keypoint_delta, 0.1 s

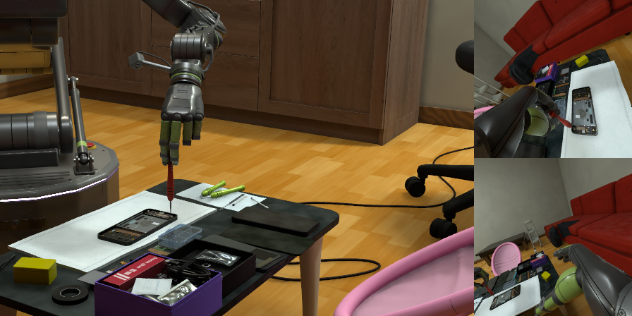R -562 277 1195, 85 50 16, 31 -22 -92, 96, tips 15 -12 123, 21 106 124, 4 106 125, -13 107 122, -28 104 102. L -115 398 1342, -5 99 -12, 2 12 99, 0, tips 13 -41 124, 24 -56 126, 6 -53 125, -11 -43 56, -22 -42 51. Camera 796, 1 28 96, 100 -2 0

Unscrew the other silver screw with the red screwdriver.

R500500500 L509498495496500503484500505t503491497i498508497m500502499r500500500l500500500
